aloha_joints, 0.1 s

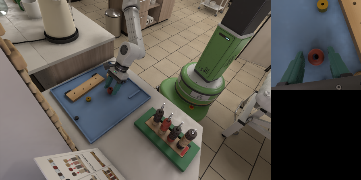R joints 51 76 -136 111 18 -46 -96, 823 27 754, 48 14 -87, 29 -96 0, 48. Torso joints 432. Base. Camera 1004 497 1366, -38 -52 -77, -88 47 11
[0.899, 1.330, -2.369, 1.943, 0.314, -0.806, -1.677, 0.52, 0.432, 0.000, 0.000, 0.000]

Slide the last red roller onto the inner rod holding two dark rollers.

[0.898, 1.331, -2.369, 1.944, 0.315, -0.806, -1.677, 0.25, 0.432, 0.000, 0.000, 0.000]
